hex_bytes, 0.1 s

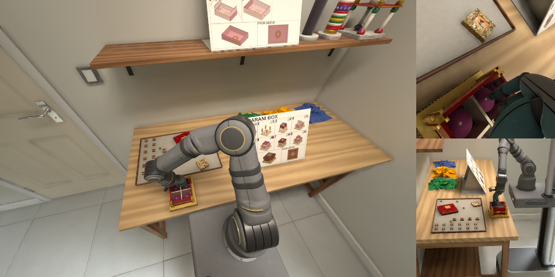R -150 643 265, -28 95 -12, 87 31 38, 61, tips 13 -11 103, 12 89 104, 6 36 62. Base. Camera 715, 0 75 67, 100 0 0

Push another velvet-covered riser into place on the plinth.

7FF7DE78B8008008003E0800800800800800800800800800800800800
